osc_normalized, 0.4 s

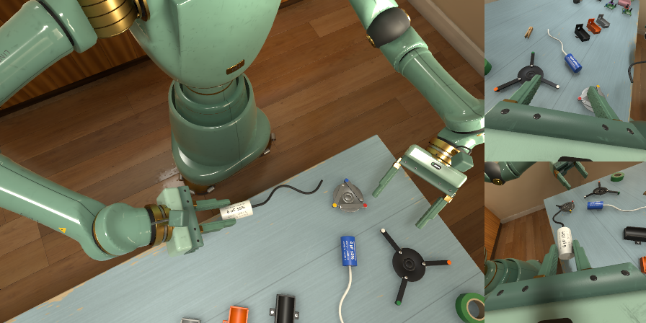R 482 -258 113, 28 82 -51, 95 -32 -1, 29. L 675 43 79, 21 -80 -55, -97 -22 -6, 90. Camera 614 -327 725, -30 24 -92, 59 80 1

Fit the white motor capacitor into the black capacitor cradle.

[0.000, 0.000, 0.000, 0.000, 0.000, 0.000, 0.65, 0.279, 0.136, 0.040, -0.319, -0.072, 0.281, -0.64]
